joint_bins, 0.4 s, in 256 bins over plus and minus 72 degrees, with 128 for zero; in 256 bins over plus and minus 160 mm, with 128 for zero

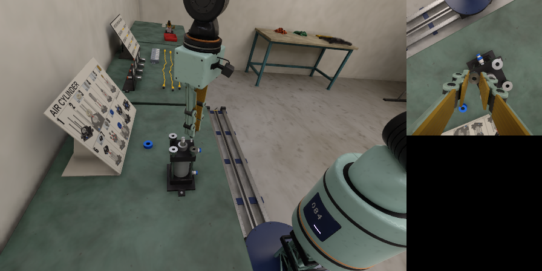R joints 22 23 124 0 33 -167, 577 -222 1059, 0 0 -100, 57 82 0, 24. Torso joints 157. Camera 660 254 1433, -19 -74 -64, -98 14 12

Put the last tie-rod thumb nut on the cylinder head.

128 130 129 128 125 128 22 128
